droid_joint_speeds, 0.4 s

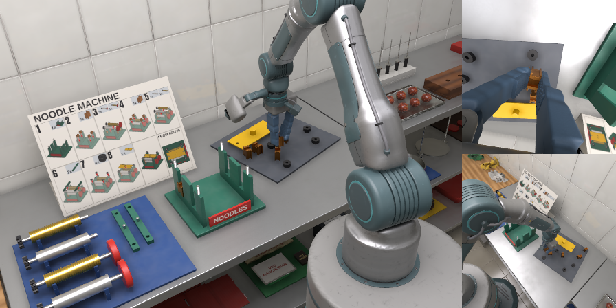R joints 23 34 106 -1 39 -10, 521 -211 104, 0 -1 -100, 22 98 -1, 17. Torso joints 233. Base. Camera -325 705 928, 62 -54 -57, -68 -73 -5

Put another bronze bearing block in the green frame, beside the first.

[-0.40, -0.25, 0.19, 0.00, 0.07, 0.40, 1.00, 0.000, 0.000, 0.000, 0.000]
